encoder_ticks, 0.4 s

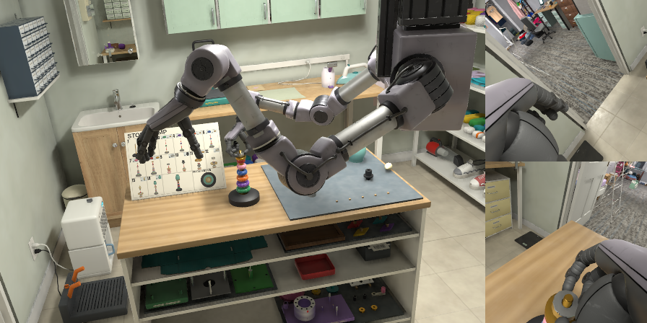R joints 40 19 60 52 -88 -34, 605 -318 202, -25 27 -93, 81 58 -4, 16, tips 16 24 109, 23 66 110, 5 43 74, -11 40 66, -27 38 59. L joints 57 26 95 27 -114 2, 592 424 535, 0 0 -100, -100 0 0, 96, tips 15 12 123, 26 -105 124, 5 -106 125, -16 -106 122, -40 -102 103. Torso joints 801. Base. Camera 254 1270 901, 19 -89 -41, -98 -18 -8
2508,2263,2732,2642,1044,1660,16,16,24,109,23,66,110,5,43,74,-11,40,66,-27,38,59,2694,2348,3132,2358,746,2076,96,15,12,123,26,-105,124,5,-106,125,-16,-106,122,-40,-102,103,801,0,0,2048

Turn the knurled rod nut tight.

2540,2258,2682,2642,1020,1606,15,16,22,109,21,59,110,5,43,74,-11,40,66,-27,38,59,2693,2349,3133,2360,745,2078,96,15,12,123,26,-105,124,5,-106,125,-16,-106,122,-40,-102,103,801,0,0,2048
